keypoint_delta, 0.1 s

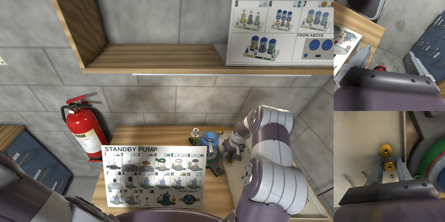R 343 751 423, 0 100 1, -100 0 0, 38. L -384 591 118, 1 100 0, -96 1 -28, 94. Base. Camera 769, 0 69 72, 100 0 0

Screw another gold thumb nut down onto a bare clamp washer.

R500499500500500500500500500 L500500500500500500500500500 B500500500
